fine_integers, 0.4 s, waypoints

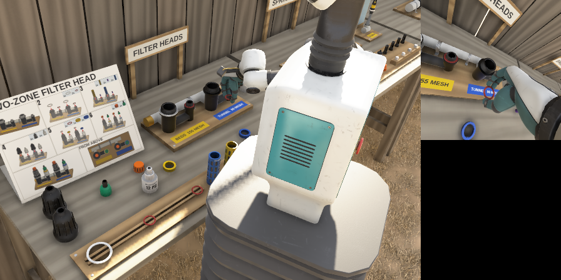R 357 -539 120, 0 0 -100, 76 -65 0, 31, tips 15 24 124, 24 70 125, 6 71 125, -10 40 63, -22 39 57. Base. Camera -94 654 987, 30 -70 -65, -89 -44 6
35723,-53920,12039,28503,13172,-90,3145,1510,2393,12434,2382,6986,12497,629,7091,12503,-1032,4034,6294,-2153,3940,5687,0,0,0

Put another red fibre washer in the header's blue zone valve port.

39439,-62297,14235,28515,13188,62,2844,1515,2646,12343,2374,6900,12479,625,6987,12480,-1048,4054,6287,-2119,3934,5669,-32,53,0
